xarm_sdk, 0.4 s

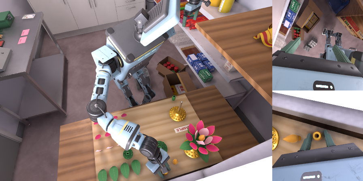R 719 -392 27, 55 3 -84, 5 -100 -1, 41. L 213 362 341, 0 0 -100, 0 -100 0, 110. Base. Camera 737 -523 890, -49 34 -81, 65 76 -7
right.set_servo_cartesian([719.1, -391.5, 27.2, -179.6, -33.3, 2.5])
right.set_gripper_position(315)
left.set_servo_cartesian([212.8, 362.2, 340.9, 180.0, 0.0, 0.0])
left.set_gripper_position(850)
base.move(0.0, 0.0, 0.0)

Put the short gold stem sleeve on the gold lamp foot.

right.set_servo_cartesian([719.9, -391.5, 27.4, -179.6, -33.3, 2.5])
right.set_gripper_position(191)
left.set_servo_cartesian([212.9, 362.1, 340.9, 180.0, 0.0, 0.0])
